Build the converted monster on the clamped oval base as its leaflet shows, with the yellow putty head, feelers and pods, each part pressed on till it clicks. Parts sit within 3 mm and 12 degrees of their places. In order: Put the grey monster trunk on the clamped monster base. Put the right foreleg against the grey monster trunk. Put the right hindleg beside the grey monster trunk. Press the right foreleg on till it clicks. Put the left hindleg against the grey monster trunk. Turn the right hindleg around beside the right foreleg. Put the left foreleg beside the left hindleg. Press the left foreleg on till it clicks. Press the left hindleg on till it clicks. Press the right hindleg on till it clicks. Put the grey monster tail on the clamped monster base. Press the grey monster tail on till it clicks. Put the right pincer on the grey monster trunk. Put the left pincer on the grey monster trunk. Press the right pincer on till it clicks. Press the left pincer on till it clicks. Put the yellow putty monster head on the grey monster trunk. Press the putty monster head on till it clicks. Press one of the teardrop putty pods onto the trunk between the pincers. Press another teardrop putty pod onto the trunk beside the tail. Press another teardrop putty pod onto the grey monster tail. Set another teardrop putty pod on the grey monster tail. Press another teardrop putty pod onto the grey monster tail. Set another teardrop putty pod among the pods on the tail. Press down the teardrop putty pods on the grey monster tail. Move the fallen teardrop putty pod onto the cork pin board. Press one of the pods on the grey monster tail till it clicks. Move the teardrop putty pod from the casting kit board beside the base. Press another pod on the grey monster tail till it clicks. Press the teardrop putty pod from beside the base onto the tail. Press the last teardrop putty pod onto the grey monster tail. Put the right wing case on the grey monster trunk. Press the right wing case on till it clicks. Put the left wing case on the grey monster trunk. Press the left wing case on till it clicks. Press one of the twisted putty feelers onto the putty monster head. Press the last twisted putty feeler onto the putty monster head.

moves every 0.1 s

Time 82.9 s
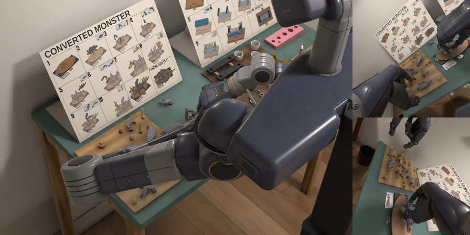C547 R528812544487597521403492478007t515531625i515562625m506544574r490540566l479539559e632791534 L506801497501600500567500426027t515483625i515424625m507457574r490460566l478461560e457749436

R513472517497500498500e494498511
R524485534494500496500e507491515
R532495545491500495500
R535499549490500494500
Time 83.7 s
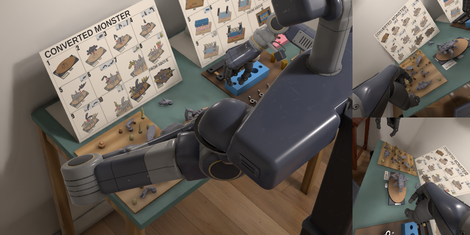C547 R550807575499600501402499479007t515531625i515562625m506544574r490540566l479539560e638781547 L506801498501600500567500426027t515483625i515424625m507457574r490460566l478461560e457749436

R506507508
R503504502
hold
R500499498500500500500
R500499499
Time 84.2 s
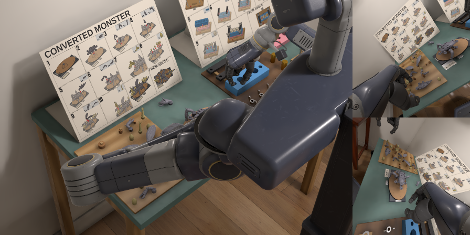C547 R551809576500600500402500479007t515531625i515562625m506544574r490540566l479539560e638781547 L506801497501600500567500426027t515483625i515424625m507457574r490460566l478461560e457749436

hold
Rt504502500i500503501m500500501
Rt527514497i499521501m499502517r500499505l500500501
Rt546531484i500553492m497527545r498509534l499501516
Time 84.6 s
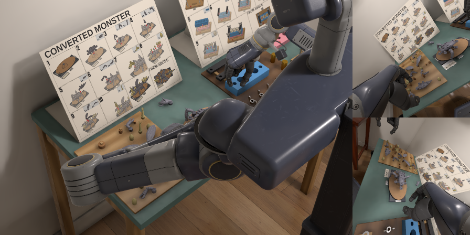C547 R551809576500600500402500479007t532538624i515575627m506544585r490539570l478539561e638781547 L506801497501600500567500426027t515483625i515424625m507457574r490460566l478461560e457749436

Rt545547468i508566479m495578544r494551553l493522540
Rt521554458i507554474m497599515r493595531l482565536
Rt497544464i509529479m501581482r495589501l481580509
Rt487527478i506512489l487560486
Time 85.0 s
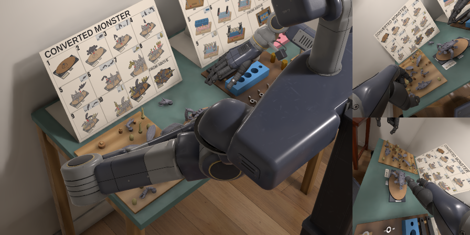C547 R551809576500600500402500479030t564597578i524639601m503646609r483632609l460609597e638781547 L506801497501600500567500426027t515483625i515424625m507457574r490460566l478461560e457749436

Rt491509493i503501500m502511490l497523485
Rt497495504i495476519m500480514r500495504l500504496
Rt495479512i491445529m499431520r502457516l502480513
Rt485465513i492421521m501401488r505414497l511439511
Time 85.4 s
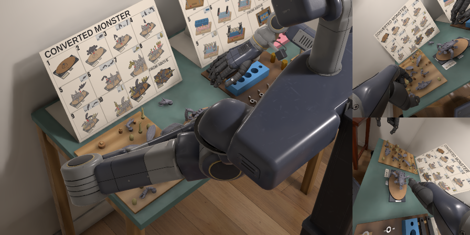C547 R551809576500600500402500479000t554590584i518604624m503604625r484610618l461608597e638781547 L506801497501600500567500426027t515483625i515424625m507457574r490460566l478461560e457749436

Rt472456503i498430505m503419458r506415461l517423482
Rt471462495i501459497m502462456r505449451l514443461
Rt480476496
Rt489488496m500498493l503497485
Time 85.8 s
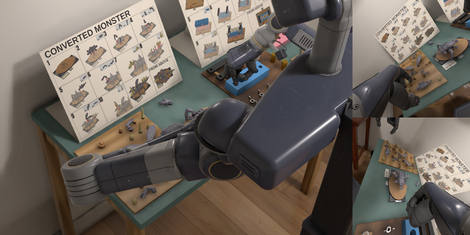C547 R551809576500600500402500479000t525547584i517551626m506544579r490540572l477538565e638781547 L506801497501600500567500426027t515483625i515424625m507457574r490460566l478461560e457749436

Rt497498497i500498499m500500495r500500494l501499494
R497497497t499499498i500498499r500500495l500500496 L500500502500502500500
R492493494499500502500t499499498l500501497 L500501506500506501500
R484493490498500505500 L499503511500511501500
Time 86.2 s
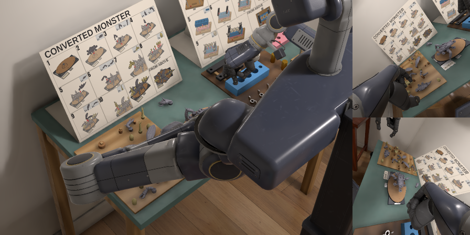C547 R548807574498600499402498479000t522544581i517546624m506544574r490540567l477538560e637781548 L506801500500600500562500422027t515483625i515424625m507457574r490460566l478461560e457748436

R474496484496500508500e490507498 L498504517500516500500
R464499479495500511500i500502501e486510495 L497505522500521499500e494474494
R457500475495500513500i500502501e481514491 L496506527501526500500e494470497
R455502474495501514500e479516489 L496506530501528500500
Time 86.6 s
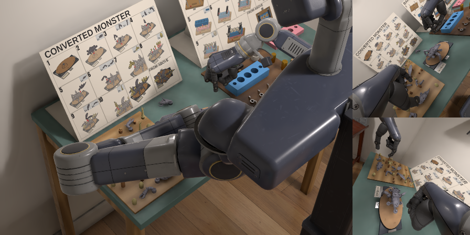C547 R531806565481598492404480480000t521544580i518547624m506544574r490540566l477539560e631785546 L504804510500600499533500405027t515483625i515424625m507457574r490460566l478461560e454738435

R456504474495501513500e480515487 L496507531500529500500
R467512480496500510500e484513485 L496507531500529499500
R483523490498500506500e491511483 L497506530501528499500
R495526496e497508485 L498505527501525499500
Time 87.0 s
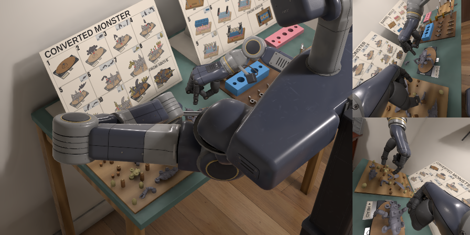C547 R518814558470594487407468481000t521544580i518548624m506544574r490540566l477539560e625791540 L502808523500600499491499400027t515483625i515424625m507457574r490460566l478461560e453723443

R501520499e499505490 L498504522501521500500
R502512499 L498503517501516500500
R501505500 L499501512501511500500
L499500507501506500500
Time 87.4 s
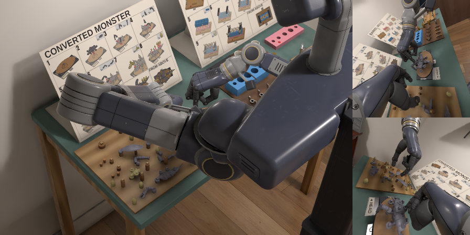C547 R519818558470594487407467481000t521544580i518548624m506544574r490540566l477539560e624793537 L501809531500600500470499405027t515483625i515424625m507457574r490460566l478461560e457709456

R501499499
hold
hold
hold
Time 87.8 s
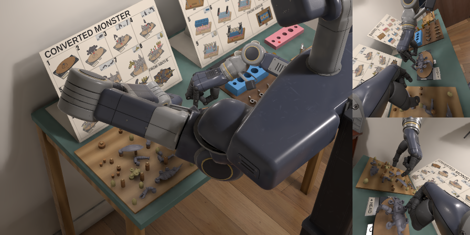C547 R519818558470594487407468481000t521544580i518548624m506544574r490540566l477539560e624793537 L501809531500600500469500405027t515483625i515424625m507457574r490460566l478461560e458707457

hold
R501503499500500501500
R501507499
R500508499
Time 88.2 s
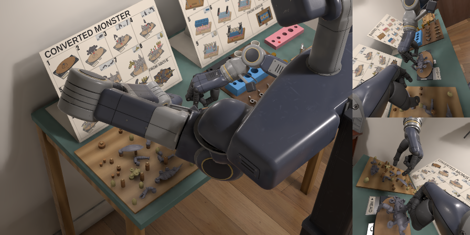C547 R519820558469594487408467481000t521544580i518548625m506544574r490540566l477539560e624793535 L501809531500600500469500405027t515483625i515424625m507457574r490460566l478461560e458707457

R500506500 L501499499
R501506499
R501509499i499501500
R500511499
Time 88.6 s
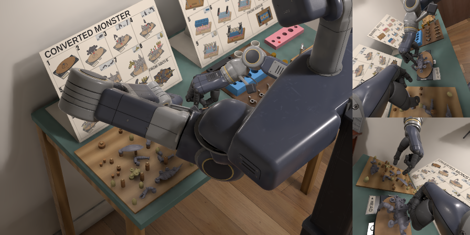C547 R519821558468594487408466482000t521544580i517547624m506544574r490540566l477539560e624793534 L501809531500600500469500405027t515483625i515424625m507457574r490460566l478461560e458707458

R499514499
R500517499i499502501
R500519499
R500520499500499498500
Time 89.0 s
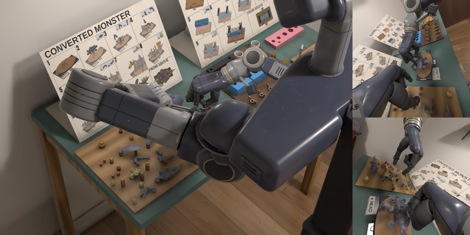C547 R519821558466593487408464482000t521544580i517546624m506544574r490540566l477539560e624794534 L502808530500600500469500405027t515483625i515424625m507457574r490460566l478461560e458707458

Ri499503501
hold
R499519500i499503501
R499515500
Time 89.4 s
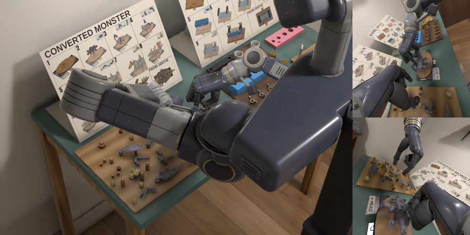C547 R519821558466593487409464481000t521544580i517547624m506544574r490540566l477539560e624794533 L502809530500600500469500405027t515483625i515424625m507457574r490460566l478461560e458707458

R499510499
R499504499i499503501
R499499500500500497500
R500494500i499504501
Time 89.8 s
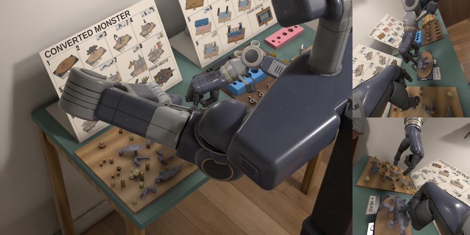C547 R518820558469594487408467481000t521544580i517547624m506544574r490540566l477539560e624794535 L501809531500600500469500405027t515483625i515424625m507457574r490460566l478461560e458707458

R501491500
R501493498i500502500
Ri500501500
hold
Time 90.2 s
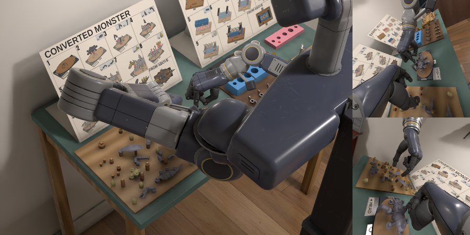C547 R519818558469594487407467481000t521544580i518546624m506544574r490540566l477539560e624793536 L501809531500600500469500405027t515483625i515424625m507457574r490460566l478461560e458707457

Ri500502501
Ri500502501
L500501500500503500500
L498500501500505500500e510482515
L496498503500505500500e508487511
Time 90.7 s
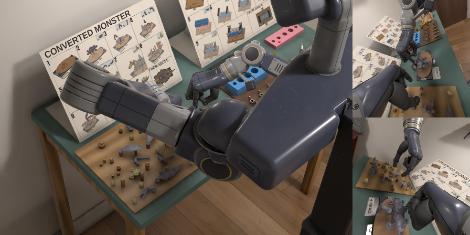C547 R519818558469594487407467481000t521544580i518548625m506544574r490540566l477539560e624793536 L501809531500600500465500406027t515483625i515424625m507457574r490460566l478461560e460703460

R501496499e502497506 L495499505500507501500e492516490
R501491499 L494499506500511500500e480547470
R500488499 L492499505500514499500e481559466
R498483496499502499500 L487497508500519500500e489556477
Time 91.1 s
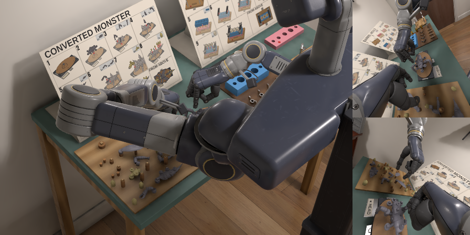C547 R519815558469594487407467481000t521544580i518548625m506544574r490540566l477539560e625792538 L498808534500600499452499412027t515483625i515424625m507457574r490460566l478461560e455718452

R498476494499504498500 L483497512500524500500e498550494
R494481487498511495500 L482497515500528500500e503539508
R489492479496519493500 L482497515500530500500e507528522
R485498472496524492500 L482497515500530500500e509516529
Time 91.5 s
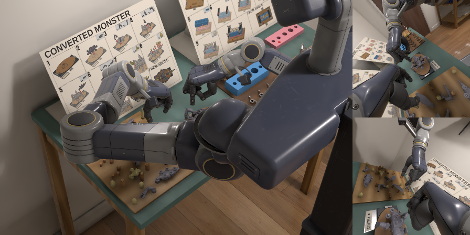C547 R516808553474596488404474498000t521544580i518548625m506544574r490540566l477539560e623792537 L490807540500600499422499438027t515483625i515424625m507457574r490460566l478461560e455735454

R484498470497527491500 L482497514501528500500
R484499470497527491500 L484497511501524500500
R485499472498527491500 L487498509500519501500
R486500473499527491500e466496516 L491498507500514501500
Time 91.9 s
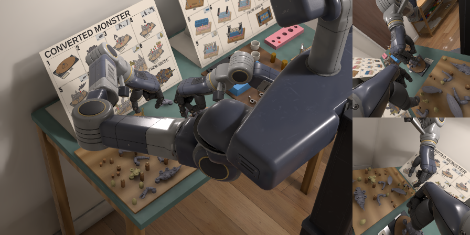C547 R509808540484598492408488537000t521544580i518548625m506544574r490540566l477539560e611797532 L482806545500600500405500469027t515483625i515424625m507457574r490460566l478461560e460738467

R486499473499526492500e459490524 L495499505500510501500
R485499473500526493500e450487521 L497499502500506501500
R484499472501527493500e441485514
R484499472501525494500 L500499499
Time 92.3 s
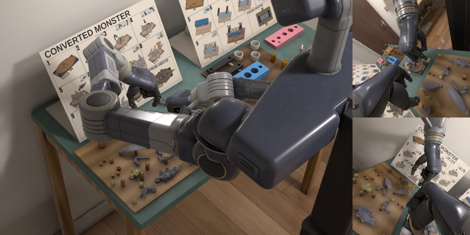C547 R503808529494600497429498570000t521544580i518548625m506544574r490540566l477539560e591792540 L481806547500600500402500479027t515483625i515424625m507457574r490460566l478461560e462738472

R487499475501522495500
R491501481501517496500 L501499499500500500500
R495506487501510497500
R498508493500505498500
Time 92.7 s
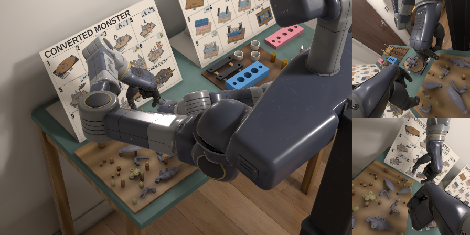C547 R499809521500600500449500586000t521544580i518548625m506544574r490540566l477539560e574787537 L480806547500600500402500479027t515483625i515424625m507457574r490460566l478461560e462738472

L502500500
hold
hold
hold
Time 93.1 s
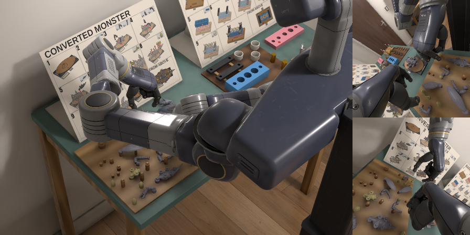C547 R498810521500600499451501587000t521544580i518548625m506544574r490540566l477539560e573787537 L480806547500600500402500479027t515483625i515424625m507457574r490460566l478461560e462738472

Rt499500502i499502501
Rt499499515i498515503
Rt497484537i497535504
Rt495456541i498550500l501500500
Rt495450527i499545496
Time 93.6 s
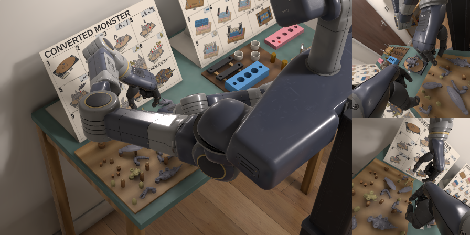C547 R498810520500600499450501587018t518529616i515580629m506544574r490540566l478539560e574787537 L480806547500600500402500479027t515483625i515424625m507457574r490460566l478461560e462738472

Rt497460507
Rt499481498
Rt500492498
Rt500497499
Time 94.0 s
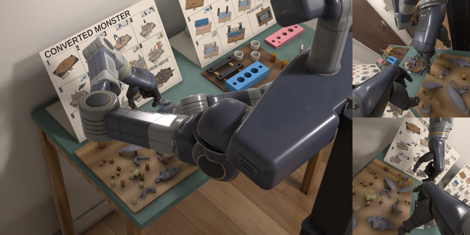C547 R498810520500600499450501587071t515489623i515606624m506544574r490540566l478539560e574787537 L480806547500600500402500479027t515483625i515424625m507457574r490460566l478461560e462738472

Rt500509501i500493502
Rt500511501i500489502
Rt500515501i500488501
Rt500512500i500488500
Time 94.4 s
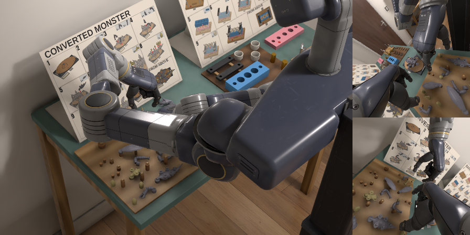C547 R498810520500600499450501587054t515500624i515595626m506544574r490540566l478539560e574787537 L480806547500600500402500479027t515483625i515424625m507457574r490460566l478461560e462738472

Rt500512500i500490500
Rt500513500i500489500
Rt500513500i500489500
Rt500510500i500489500
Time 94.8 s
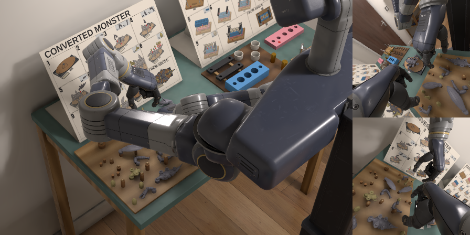C547 R498810520500600499450501587032t515515625i515581626m506544574r490540566l478539560e574787537 L480806547500600500402500479027t515483625i515424625m507457574r490460566l478461560e462738472

Rt500509500i500488500
Rt500508500i500487500
Rt500509500i500488500
Rt500504500i500493500
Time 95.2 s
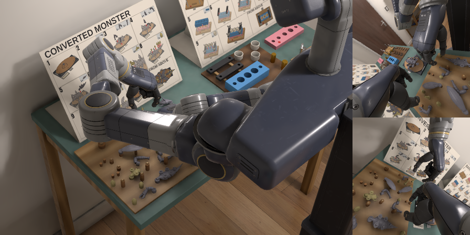C547 R498810520500600499450501587014t515526625i515566626m506544574r490540566l478539560e574787537 L480806547500600500402500479027t515483625i515424625m507457574r490460566l478461560e462738472

Rt500504500i500496500
Rt500503499i501495499
Rt501512497i502487496m500500498r500501498l501501498
Rt500502500i500500499m501500500r500501500l501500500
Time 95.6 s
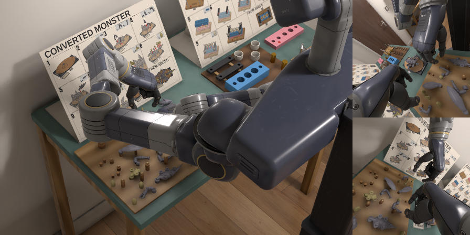C547 R498810520500600499450501587004t515532624i516558625m506544574r490540566l478539560e574787537 L480806547500600500402500479027t515483625i515424625m507457574r490460566l478461560e462738472

R501500500i499504501
Rm500500501r500500501l500500501
hold
R501501499
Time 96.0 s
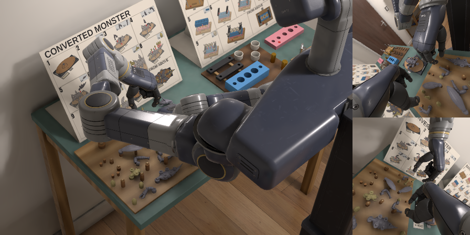C547 R498811521500600499450501587006t515531624i515562625m506544574r490541566l479539560e574787537 L480806547500600500402500479027t515483625i515424625m507457574r490460566l478461560e462738472

hold
hold
R502501500
hold
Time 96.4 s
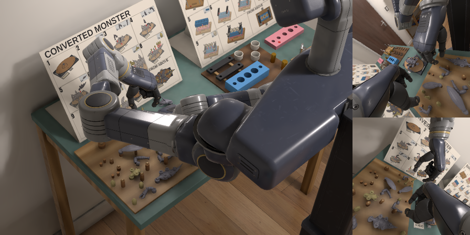C547 R498811520500600499450501587006t515531624i515562626m506544574r490541566l479539560e574787536 L480806547500600500402500479027t515483625i515424625m507457574r490460566l478461560e462738472

R501501500
R501502500
R501502499
R501502499
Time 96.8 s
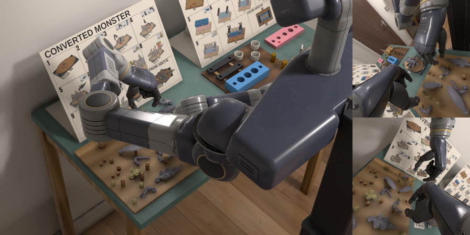C547 R498812521500600499450501587006t515531624i515562626m506544574r490541566l479539560e574787536 L480806547500600500402500479027t515483625i515424625m507457574r490460566l478461560e462738472

R501503500
R502503500
R502503500
R501503500501500501500
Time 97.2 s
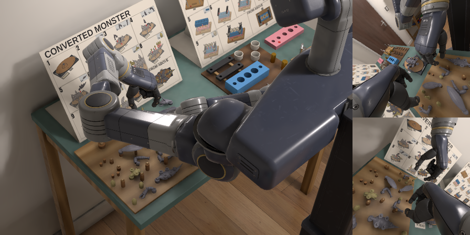C547 R499813520501600499450501587006t515531624i515562626m506544574r490541566l479539560e575788536 L480806547500600500402500479027t515483625i515424625m507457574r490460566l478461560e462738472

R501504500
R501505499
R501507499
R501508500
